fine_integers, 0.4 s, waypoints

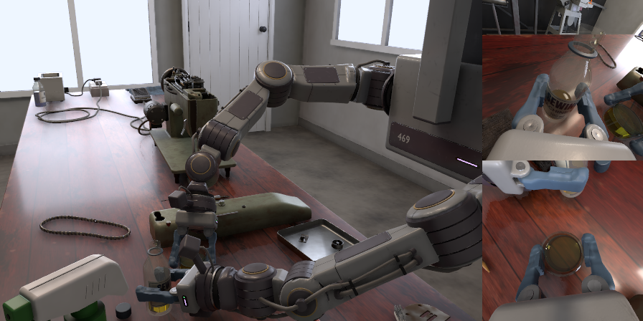R 549 -75 25, 30 56 -77, 88 -47 0, 54. L 631 -4 47, 72 -67 -20, -68 -73 0, 39. Camera 723 584 468, -35 -87 -34, -93 37 1
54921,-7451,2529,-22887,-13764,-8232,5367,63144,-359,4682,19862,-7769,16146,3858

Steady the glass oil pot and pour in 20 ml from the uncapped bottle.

54924,-7450,2529,-22893,-13767,-8231,7173,63144,-360,4583,19870,-7781,16142,6997
